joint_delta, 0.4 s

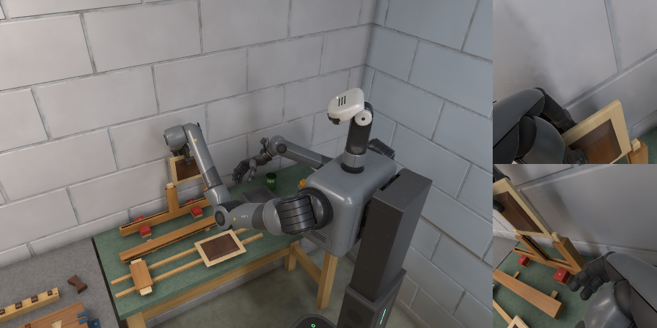R joints 21 33 -24 111 64 -65 62, 554 -27 185, -29 81 -51, 93 11 -35, 62, tips 17 7 124, 27 86 124, 6 86 125, -16 86 121. L joints 53 13 0 78 33 -92 5, 709 139 288, -10 -22 -97, -94 34 2, 6, tips 17 -34 124, 24 -57 126, 6 -56 124, -13 -55 120. Torso joints 718. Base. Camera -375 874 1180, 58 -58 -58, -71 -71 0

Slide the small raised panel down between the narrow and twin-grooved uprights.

R500500500501500500500501t500500500i500500500m500501500r500500500 L486496496499497515495494t507460479i498528485m500508497r500506497 B500500500
